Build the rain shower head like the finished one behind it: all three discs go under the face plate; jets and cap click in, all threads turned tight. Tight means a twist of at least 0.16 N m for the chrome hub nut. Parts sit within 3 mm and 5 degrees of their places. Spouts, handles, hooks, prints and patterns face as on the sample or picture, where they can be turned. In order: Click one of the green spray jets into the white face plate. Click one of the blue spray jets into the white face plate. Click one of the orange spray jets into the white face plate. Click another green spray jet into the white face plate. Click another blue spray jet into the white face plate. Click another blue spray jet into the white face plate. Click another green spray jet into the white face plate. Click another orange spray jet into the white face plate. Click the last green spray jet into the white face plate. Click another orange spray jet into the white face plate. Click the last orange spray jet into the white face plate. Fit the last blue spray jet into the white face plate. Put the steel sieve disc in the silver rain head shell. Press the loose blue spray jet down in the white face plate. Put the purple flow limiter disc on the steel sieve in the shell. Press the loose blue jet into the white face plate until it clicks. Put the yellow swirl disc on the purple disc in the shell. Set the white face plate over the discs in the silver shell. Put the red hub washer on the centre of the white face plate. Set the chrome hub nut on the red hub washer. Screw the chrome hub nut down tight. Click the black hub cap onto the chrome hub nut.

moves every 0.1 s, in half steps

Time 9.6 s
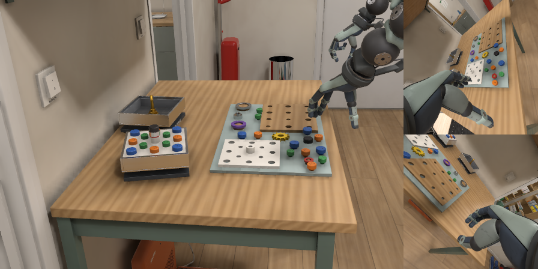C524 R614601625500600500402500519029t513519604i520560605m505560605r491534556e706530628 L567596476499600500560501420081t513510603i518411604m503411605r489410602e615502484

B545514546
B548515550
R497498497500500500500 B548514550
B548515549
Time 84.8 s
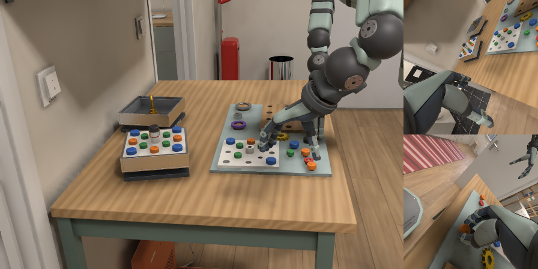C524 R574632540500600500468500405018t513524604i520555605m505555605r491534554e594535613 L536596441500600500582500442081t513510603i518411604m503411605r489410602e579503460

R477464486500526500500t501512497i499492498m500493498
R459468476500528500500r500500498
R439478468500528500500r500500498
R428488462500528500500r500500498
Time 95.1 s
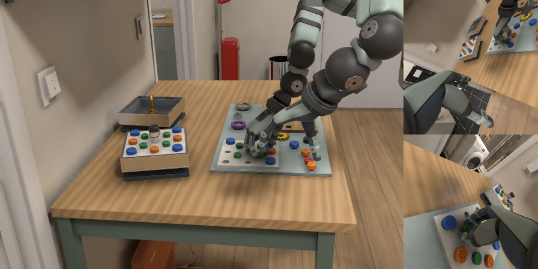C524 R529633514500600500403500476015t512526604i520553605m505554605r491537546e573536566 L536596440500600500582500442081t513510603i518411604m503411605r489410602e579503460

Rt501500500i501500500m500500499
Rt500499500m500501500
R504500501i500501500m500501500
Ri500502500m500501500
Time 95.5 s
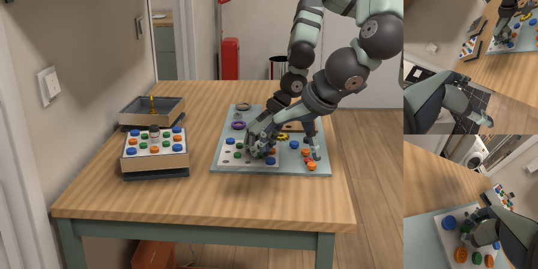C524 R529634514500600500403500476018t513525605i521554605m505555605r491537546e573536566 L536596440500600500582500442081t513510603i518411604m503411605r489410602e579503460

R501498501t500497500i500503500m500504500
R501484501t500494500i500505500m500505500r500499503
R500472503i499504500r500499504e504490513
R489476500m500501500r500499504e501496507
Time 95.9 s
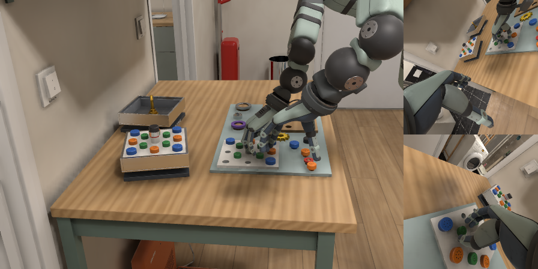C524 R529631515500600500403500476027t512520605i521559605m505560605r491536549e574535567 L536597440500600500582500442081t513510603i518411604m503411605r489410602e579503460

R479490496r500499505
R479500496r500499504
R487510496r500499504
R496516499
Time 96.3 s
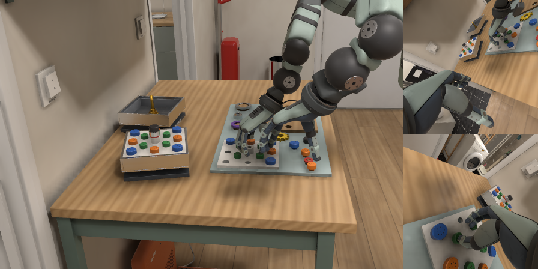C524 R524631513500600500403500476029t512518604i520559605m505560605r492534555e573536566 L536597440500600500582500442081t513510603i518411604m503411605r489410602e579503460

R501518501
R503524503
R501528504
R503528506t501502500
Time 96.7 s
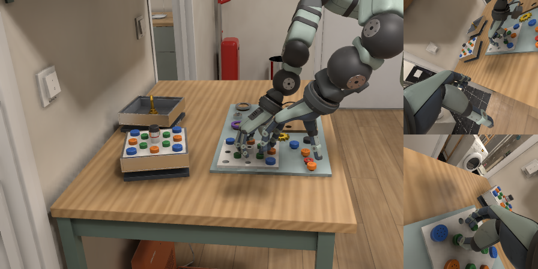C524 R524631513500600500403500476030t511517604i520559605m505560605r492534555e573538565 L537596440499600500582501442081t513510603i518411604m503411605r489410602e578503460

hold
Rt502503500
Rt502504501
R504524504
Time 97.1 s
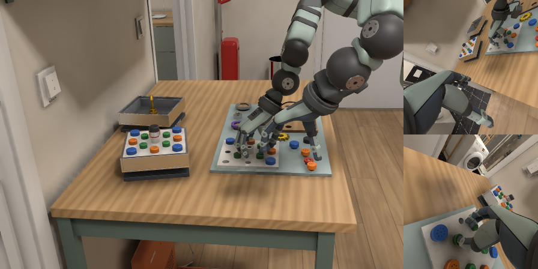C524 R524631513501600500403501476030t512517604i520559605m505560605r492534555e573538565 L537596440500600500582501442081t513510603i518411604m503411605r489410602e578504460

R504510504t502505501
R508494503t502505501
R521486496t502504500
R540482486t501500500i500502500m500502500
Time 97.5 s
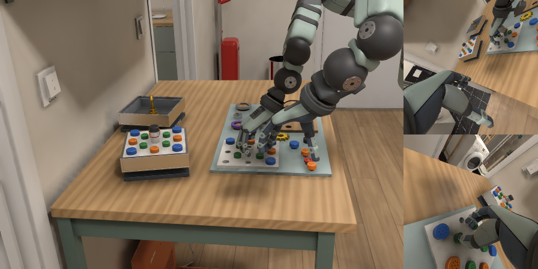C524 R526630512501600500403501476026t514521605i520560605m505560605r492534555e574536565 L536597440500600500582500442081t513510603i518411604m503411605r489410602e579504460

R564482476t500497500
R578486470t499496500
R585490466
R586496464
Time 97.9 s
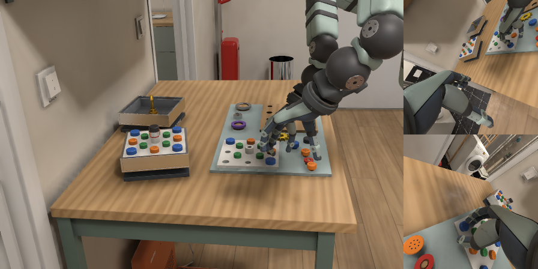C524 R543627505500600500403500476031t513517605i520561605m505562605r492534555e575531559 L536596440500600500582500442081t513510603i518411604m503411605r489410602e579503460

R582498466e506496458
R575502470
R562506477
R547508482
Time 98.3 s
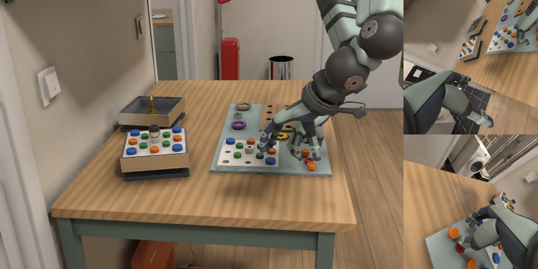C524 R558628499500600500403500476032t513517605i520561605m505562605r492534555e577531549 L536596440500600500582500442081t513510603i518411604m503411605r489410602e579503460

R527508490e499512484
R510508499e492518503
hold
hold
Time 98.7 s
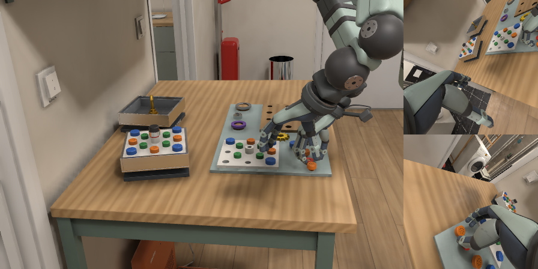C524 R560630498500600500403500476032t513517605i520561605m505562605r492534555e577533547 L536596440500600500582500442081t513510603i518411604m503411605r489410602e579503460

hold
hold
R503512500
R501524501t500503500i500499500m500498500e487530504
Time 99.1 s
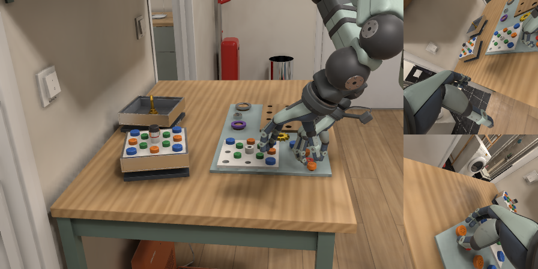C524 R560632498500600500403500476032t513517605i520561605m505561605r492534555e576534547 L536596440500600500582500442081t513510603i518411604m503411605r489410602e579503460

R501520501t500507500i500496500m500495500
R501510501i500492500
Rt500506499i500496500m500495500
Rt500504500i500496500m500495500
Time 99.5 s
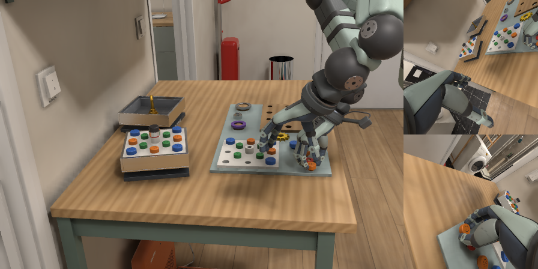C524 R560634498500600500403500476020t513523605i520556605m505556605r492534555e575537547 L536597440500600500582500442081t513510603i518411604m503411605r489410602e579503460

Rt500501500i500499500m501500500
R501498501t500505498i499497499m500499499r500500499
R499490504t501511497i499495499m500497498r500500497
R493480504t501513496i499494498m500495498
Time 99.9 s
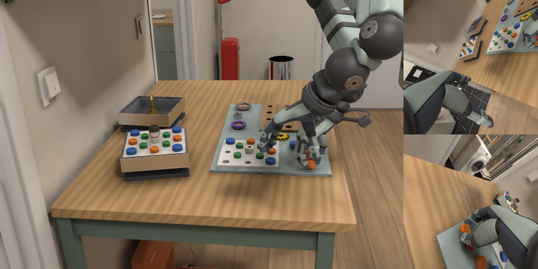C524 R559632498500600500403500476018t513525604i520556605m505555605r492534553e575537547 L536597440500600500582500442081t513510603i518411604m503411605r489410602e579503460

R476476507m500495498
R455478514i499493498m500494498r500500498
R434482521r500500498
R415484526r500500498
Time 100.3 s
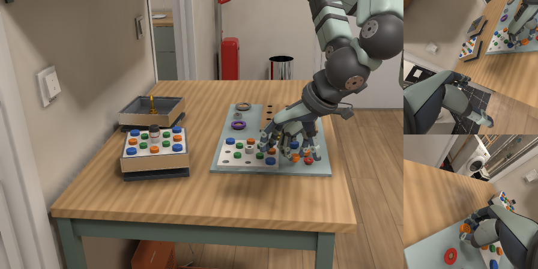C524 R550629501500600500403500476017t513525604i520555605m505555605r492534551e575534554 L536596440500600500582500442081t513510603i518411604m503411605r489410602e579503460

R408490527
R407494526r500500498e492518540
R418498523
R431500521
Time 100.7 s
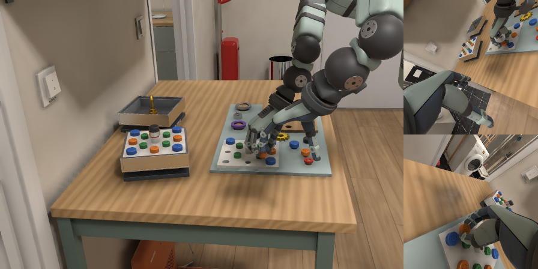C524 R528627506501600500403501476017t513525604i520555605m505555605r492534549e573537562 L536597440500600500582500442081t513510603i518411604m503411605r489410602e579503460

R446504517r500501498
R462508513
R480510506
R494512503
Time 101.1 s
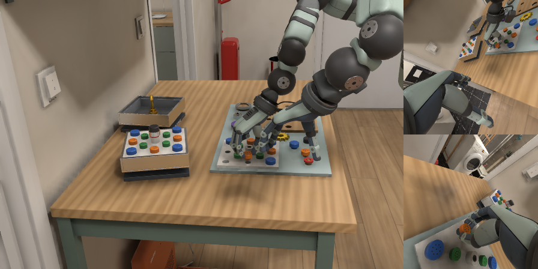C524 R520630508500600500403500476017t513525604i520555605m505555605r492535547e572540563 L536597440500600500582500442081t513510603i518411604m503411605r489410602e579503460

R501508501499500501500r500501500
R504504501
hold
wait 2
R503500503
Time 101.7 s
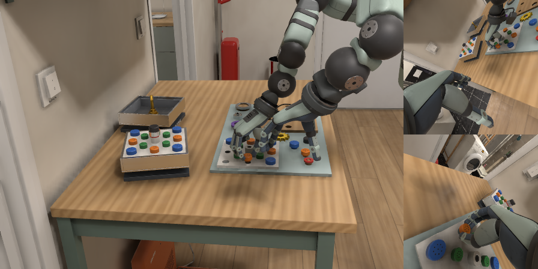C524 R520631508500600500403500476017t513525604i520555605m505555605r492536547e572541563 L536596440500600500582500442081t513510603i518411604m503411605r489410602e579503460

R504502501
R504504501
R503506503
R503508503
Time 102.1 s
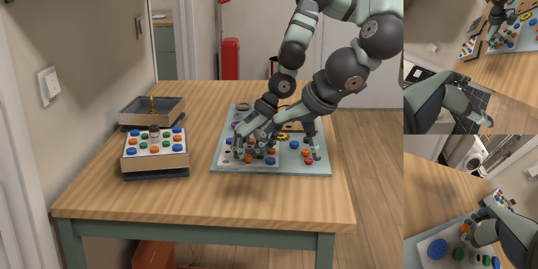C524 R521632509500600500403500476017t513525604i520555605m505555605r492536547e572541563 L536596440500600500582500442081t513510603i518411604m503411605r489410602e579503460

R503508503
hold
R503500500
R503498500
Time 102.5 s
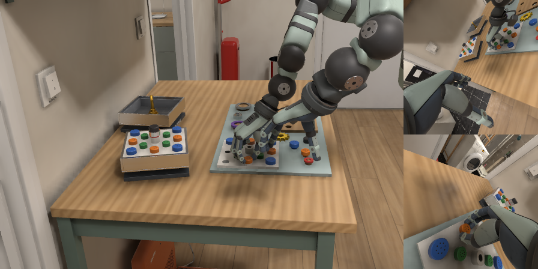C524 R521633509500600500403500476017t513525604i520555605m505555605r492536547e572542563 L536596440500600500582500442081t513510603i518411604m503411605r489410602e579503460

hold
Rt501509498i499495499m500496499
Rt500503500i500498500m500499500
R501500501t500499500i500501500m500501500
hold
Ri500501500
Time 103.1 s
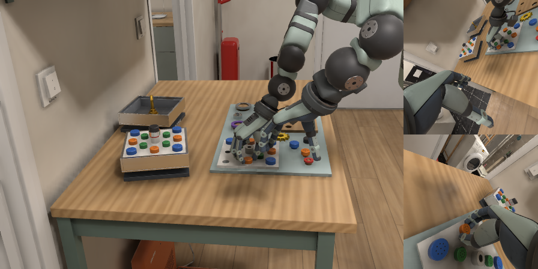C524 R520633509500600500403500476021t513523605i520557605m505556605r492536547e572542563 L536596440500600500582500442081t513510603i518411604m503411605r489410602e579503460

Rt500499500i500501500m500501500
R504496501t500497500i500503500m500503500
R503484500t500494500i500505500m500506500r500499502
R500472500m500504500r500499504
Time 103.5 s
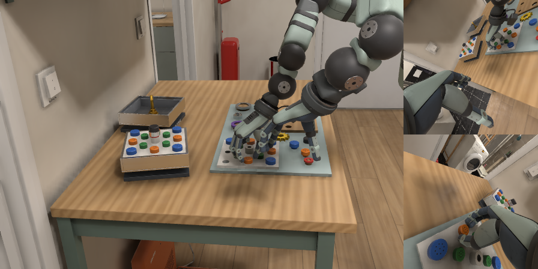C524 R520631508500600500403500476029t513519604i520561605m505561605r492535548e572541563 L536597440500600500582500442081t513510603i518411604m503411605r489410602e579503460

R487476499i500502500r500499504
R476488496r500499505
R477502494r500499504
R484510496r500499503
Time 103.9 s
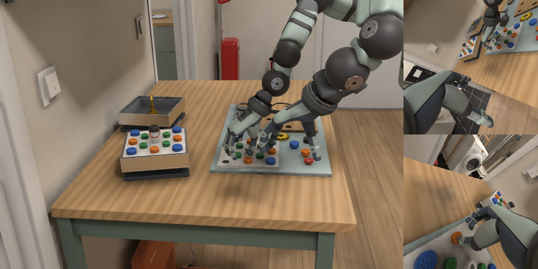C524 R516629507500600500403500476032t513517604i520562605m505561605r492534554e572541561 L536596440500600500582500442081t513510603i518411604m503411605r489410602e579503460

R494516500r500500502
R500518503
R504522504
R503528503
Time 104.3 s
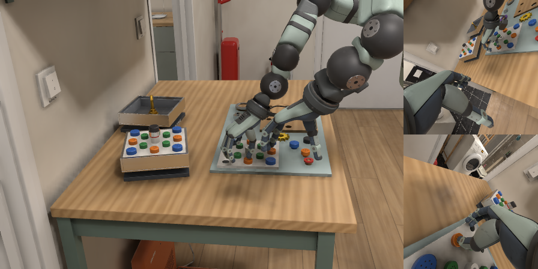C524 R515631507500600499403500476032t513517604i520562605m505561605r492534555e572543560 L537596440499600500582501442081t513510603i518411604m503411605r489410602e579503460

R503528503
hold
hold
hold
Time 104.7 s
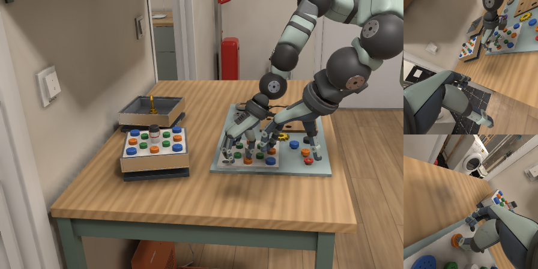C524 R515631507500600499403500476033t512516604i520562605m505561605r492534555e571543560 L537596440499600500582501442081t513510603i518411604m503411605r489410602e578504460

R506508503t501502501
R510494504
R521484507
R541480510
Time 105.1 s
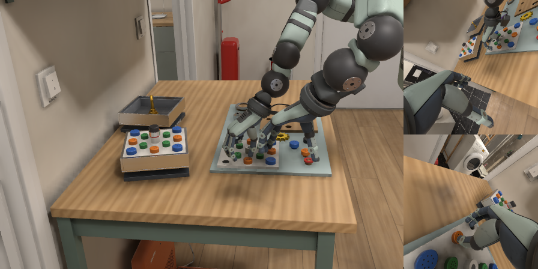C524 R516630508501600500403501476031t513518605i520562605m505561605r492534555e572541561 L536597440500600500582500442081t513510603i518411604m503411605r489410602e579504460

R561482515e506478528
R576486520t500499500e506480531
R583492521
R588496522
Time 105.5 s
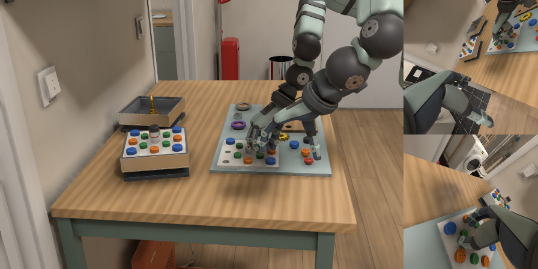C524 R534628512500600500403500476032t513517605i520562605m505561605r492534555e574536567 L536596440500600500582500442081t513510603i518411604m503411605r489410602e579503460

R589496521
R589498521
R583500521
R574502520
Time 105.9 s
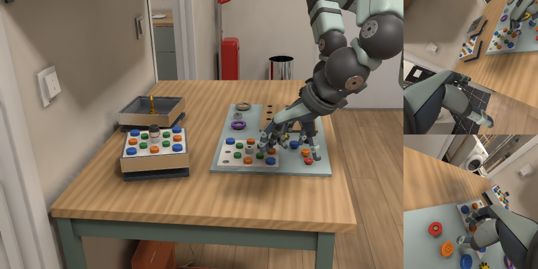C524 R552627516500600500403499476032t513517605i520562605m505561605r492534555e576531568 L536596440500600500582500442081t513510603i518411604m503411605r489410602e579503460

R558506515
R545510511e497506492
R527510507
R510508501
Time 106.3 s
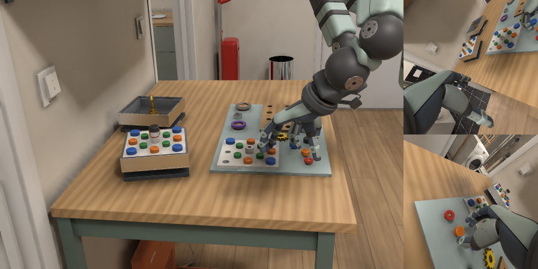C524 R560629518500600500403500476032t513517605i520562605m505561605r492534555e576531566 L536597440500600500582500442081t513510603i518411604m503411605r489410602e579504460

hold
hold
hold
R504512501
R504526501t500503500i500498500m500499500
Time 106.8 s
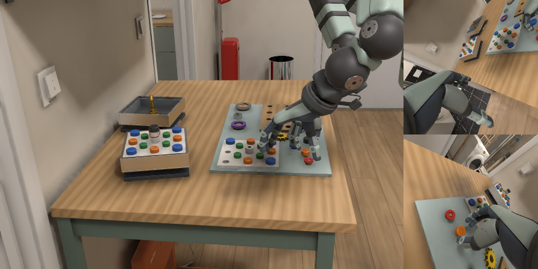C524 R560630517500600500403500476032t513517605i520562605m505561605r492534555e575532565 L536596440500600500582500442081t513510603i518411604m503411605r489410602e579503460

R503522500t500506500i500495500m500495500
R503510500
Rt499506500i500495500m500495500
Rt499505500i500495500m500495500
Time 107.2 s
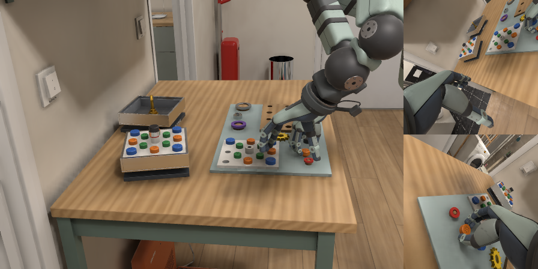C524 R560634517500600500403500476021t513523605i520557605m505557605r492534555e574535564 L536597440500600500582500442081t513510603i518411604m503411605r489410602e579503460

R501500501500498500500t500502500i500497500m500498500
R501498501t501505498
R500490503t501510497i499497499m500497498r500500497
R494480503t501513496i499496499m500495498
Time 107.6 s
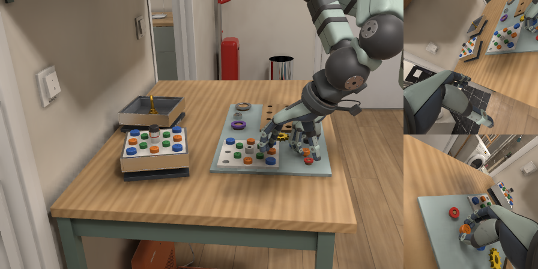C524 R560634517500600500403500475019t513524605i520555606m505556605r492534555e574534565 L536596440500600500582500442081t513510603i518411604m503411605r489410602e579504460

R475476506i499495498
R452476509t501512497i499493498m499493498r500500498
R431480513r500500498
R414482516r500500498
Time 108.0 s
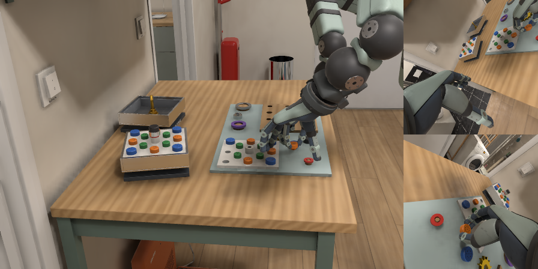C524 R550628519500600500403500475017t513525604i520555605m505555605r492534551e576532572 L536596440500600500582500442081t513510603i518411604m503411605r489410602e579504460

R404486517e500514537
R398490517r500500498e496520524
R401494517e493522510
R405494516e492524500
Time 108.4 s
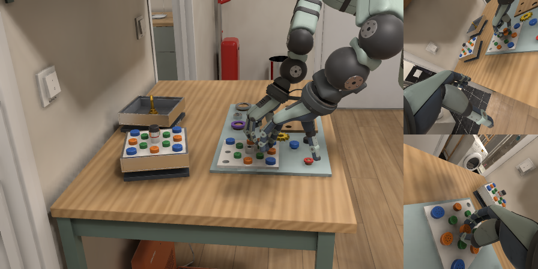C524 R528626523500600500403500475017t513525604i520554605m505555605r492534549e575535578 L536596440500600500582500442081t513510603i518411604m503411605r489410602e579503460

R415500514r500501498
R428504513
R446508509
R462512507
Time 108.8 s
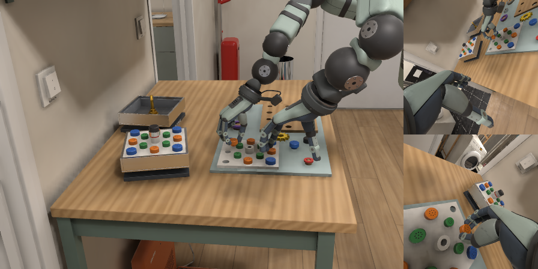C524 R512627525500600500403500475017t513525604i520554605m505555605r492535548e573540575 L536597440500600500582500442081t513510603i518411604m503411605r489410602e579503460

R483516506r500501499
R497512503
R503508500
R503504500
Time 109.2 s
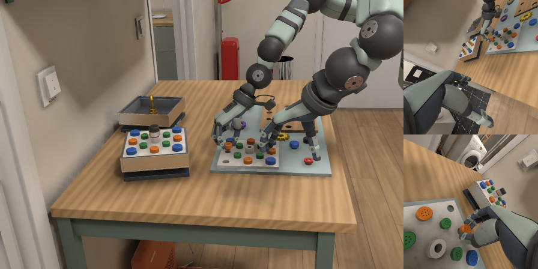C524 R508630526500600500403500475017t513525604i520554605m505555605r492536547e572542574 L536596440500600500582500442081t513510603i518411604m503411605r489410602e579503460

R504502501
R503502503
hold
hold
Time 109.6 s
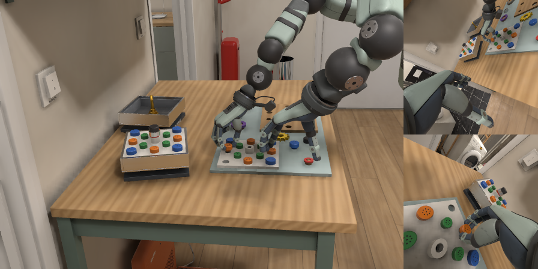C524 R508631526500600500403500475017t513525604i520554605m505555605r492536547e572543574 L536596440500600500582500442081t513510603i518411604m503411605r489410602e579503460

hold
R500500500
R499502501
R501504501
R501506501t500512496
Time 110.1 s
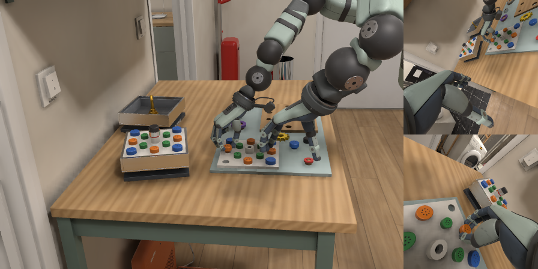C524 R508632526500600500403500475017t513525604i520554605m505555605r492536547e572543574 L536597440500600500582500442081t513510603i518411604m503411605r489410602e579503460

R501508501
R501506501
hold
hold
R504500501
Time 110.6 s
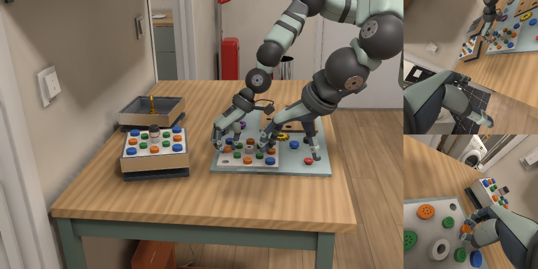C524 R508633526500600500403500475017t512525604i520554605m505555605r492536547e572544574 L536597440500600500582500442081t513510603i518411604m503411605r489410602e579503460

hold
Rt500509498i499496499m500495498
Rt500503499i500499499m500498499
R501500501t500499500i500501500m500501500
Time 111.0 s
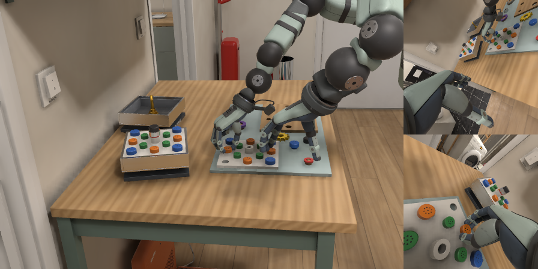C524 R508633526500600500403500475018t512524604i520555605m505555605r492536547e572545574 L536597440500600500582500442081t513510603i518411604m503411605r489410602e579503460

hold
Ri500501500m500501500
Rt500499500i500501500m500501500
R503498503t500497500i500503500m500503500
R503484503t500494500i500505500m500506500r500499502
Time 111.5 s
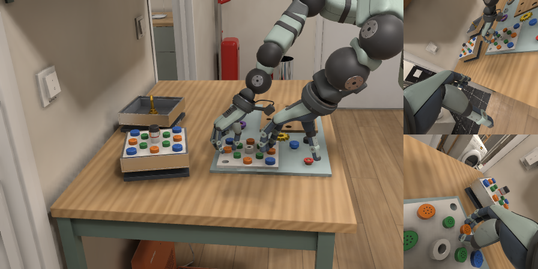C524 R508634526500600500403500475023t512522604i520557605m505557605r492536547e572545574 L536597440500600500582500442081t513510603i518411604m503411605r489410602e579503460

R500470503i500505500m500504500r500498505
R487476499r500498505
R477488494m501501500r500499505
R477502494t501500500r500500504
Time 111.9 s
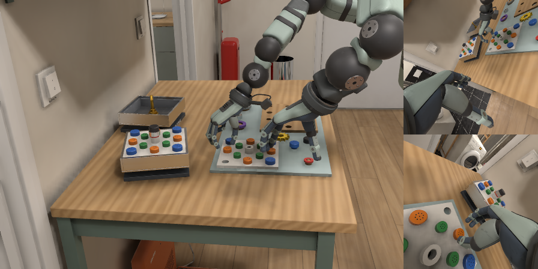C524 R505629525500600500403500475032t512517604i520561605m505561605r492534552e572543572 L536596440500600500582500442081t513510603i518411604m503411605r489410602e579503460

R484510496r500500503
R496516499r500500502
R501518501
R504524504
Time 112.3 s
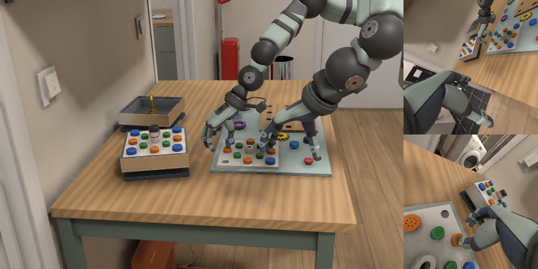C524 R503631524500600500403500475033t513516604i520562605m506562605r492534555e571545570 L536596440500600500582501442081t513510603i518411604m503411605r489410602e579503460

R504530504
hold
hold
hold
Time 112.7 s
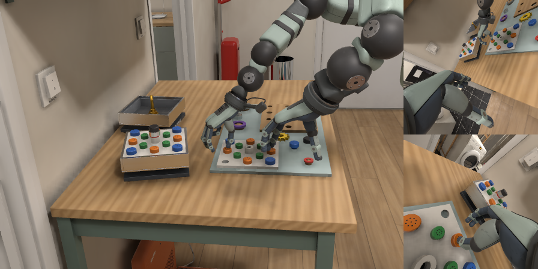C524 R502631524500600500403500475033t512516604i520562605m506562605r492534555e571546570 L537596440499600500582501442081t513510603i518411604m503411605r489410602e578504460

R506528503t500502501
R506526503
R507510504t500503501
R510496504
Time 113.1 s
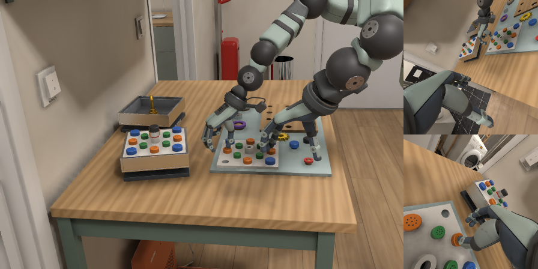C524 R503631524501600500403501475032t513517604i520562605m506562605r492534555e571546570 L536597440500600500582501442081t513510603i518411604m503411605r489410602e578504460

R525488506t500502501
R547482507t500499501i500502500m500501500e509476531
R572480510t500498500e511474540
R588486511t500497499m500501500
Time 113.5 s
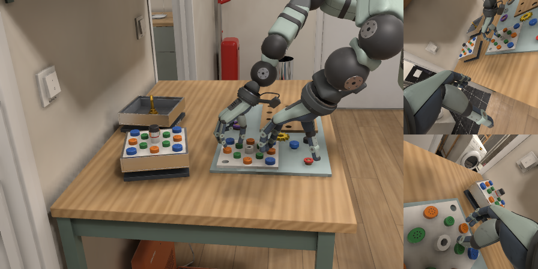C524 R514628526500600500403500475033t513517605i520563605m506563605r492534555e573540576 L536596440500600500582500442081t513510603i518411604m503411605r489410602e579503460

R598492513
R602494514
R605496514
R605498514e513482521
